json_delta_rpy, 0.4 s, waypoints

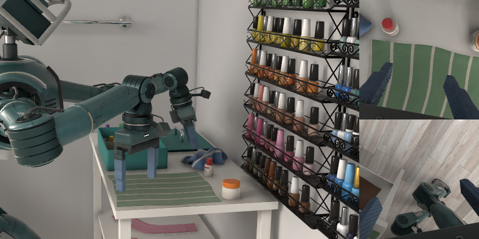R 319 -337 868, 0 0 -100, -70 -71 0, 110. L 565 117 835, 28 -4 -96, -6 -100 3, 73. Base. Camera 129 -1584 1273, 22 95 -20, 98 -22 2

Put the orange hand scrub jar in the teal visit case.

{"right": {"position": {"x": 0.2, "y": -0.1, "z": 0.0}}, "left": {"position": {"x": 74.5, "y": -145.3, "z": -27.9}, "rotation": {"roll": 0.9, "pitch": -4.0, "yaw": -10.5}}}
